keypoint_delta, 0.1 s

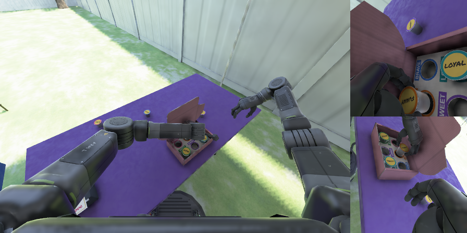R 389 519 456, 0 100 0, -100 0 4, 60, tips 15 9 124, 24 84 126, 6 84 125, -10 40 66, -21 39 60. L 78 611 390, -26 97 5, -21 0 -98, 38, tips 15 -19 124, 24 -71 125, 6 -73 125, -10 -42 56, -22 -42 51. Base. Head 0 49. Camera 1452, 0 76 66, 100 0 0

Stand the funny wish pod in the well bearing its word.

R500500500504500500495500500t500500501i500500500m500500500r500500500l500500500 L499517500503500514497500486t500492499i500504499m500504499r500501501l500500500
